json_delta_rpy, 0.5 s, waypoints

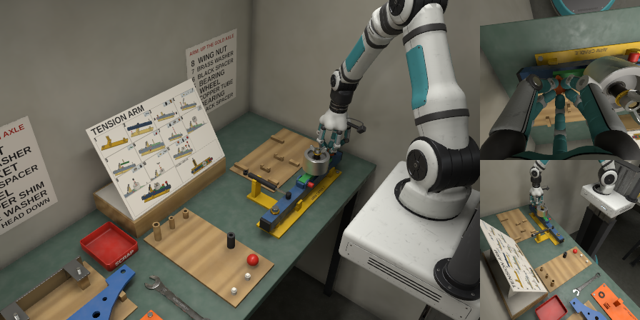R 441 -299 131, 1 6 -100, 87 50 3, 19, tips 0 -18 147, 16 -6 147, 10 14 147, -10 14 146, -15 -4 145. Base. Camera -17 802 953, 49 -62 -61, -78 -63 2

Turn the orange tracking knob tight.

{"arm": {"position": {"x": -1.9, "y": 2.5, "z": -5.7}, "rotation": {"roll": -1.3, "pitch": 3.7, "yaw": -60.2}, "thumb": {"thumb_x": 0.0, "thumb_y": 0.6, "thumb_z": -0.2}, "index": {"index_x": 3.0, "index_y": 2.0, "index_z": 1.0}, "middle": {"middle_x": 0.0, "middle_y": 0.1, "middle_z": 0.1}, "ring": {"ring_x": -1.0, "ring_y": -0.1, "ring_z": 1.0}, "little": {"little_x": -2.2, "little_y": -4.4, "little_z": 2.5}}, "base": {"forward": -0.2, "left": 0.0, "turn_left": 0.0}}
